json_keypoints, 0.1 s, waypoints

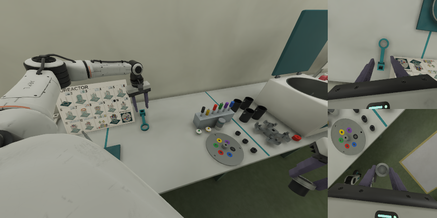R 508 -266 946, 0 -1 -100, 0 -100 1, 50. L 479 474 897, -1 0 -100, -92 40 1, 60. Base. Head 36 42. Camera 137 49 1363, 60 44 -67, 59 -81 0
{"right": {"points": [507.7, -265.1, 1065.8, 507.5, -231.0, 945.5, 507.6, -301.2, 946.1]}, "left": {"points": [480.9, 475.0, 1017.2, 442.8, 490.3, 897.6, 516.2, 458.5, 896.9]}, "base": [0.0, 0.0, 0.000], "head": [0.630, 0.734]}

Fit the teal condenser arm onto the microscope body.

{"right": {"points": [506.9, -265.5, 1065.9, 507.5, -235.7, 945.7, 507.6, -296.7, 946.1]}, "left": {"points": [503.2, 504.1, 971.7, 471.2, 527.8, 851.6, 534.8, 479.3, 851.7]}, "base": [0.3, 0.1, -0.001], "head": [0.625, 0.733]}
